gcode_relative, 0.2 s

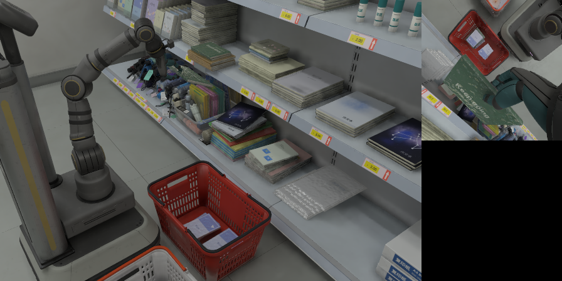R 442 -52 786, 90 0 -44, -44 1 -90, 5, tips 14 33 103, 18 51 104, 4 50 104. Base. Camera -286 -1179 1378, 51 65 -56, 79 -61 0

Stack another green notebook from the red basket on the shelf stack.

G91 G1 X-0.1 Y-0.3 Z0.1 A0.0 B0.0 C0.0 S0.0
M100 (base) 2.1 22.3 -0.2
